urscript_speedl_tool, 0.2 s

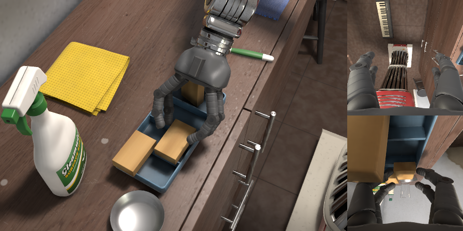R 0 618 387, -37 71 -60, 85 0 -52, 48, tips 18 -32 146, 18 32 146, -18 31 146, -18 -31 146. L 378 384 157, 0 100 0, -89 0 46, 126, tips 18 74 147, 18 -74 147, -18 -74 147, -18 74 147. Camera 675, -2 83 56, 100 2 0

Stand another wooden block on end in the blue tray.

speedl(in_tool([0.007, 0.000, 0.014, 0.00, 0.00, 0.00]), a=5) # right
rq_move(148) # right
set_thumb([0.000, 0.000, 0.000]) # right
set_index([0.000, 0.000, 0.000]) # right
set_middle([0.000, 0.000, 0.000]) # right
set_ring([0.000, 0.000, 0.000]) # right
speedl(in_tool([0.000, 0.000, 0.000, 0.00, 0.00, 0.00]), a=5) # left
rq_move(0) # left
set_thumb([0.000, 0.000, 0.000]) # left
set_index([0.000, 0.000, 0.000]) # left
set_middle([0.000, 0.000, 0.000]) # left
set_ring([0.000, 0.000, 0.000]) # left
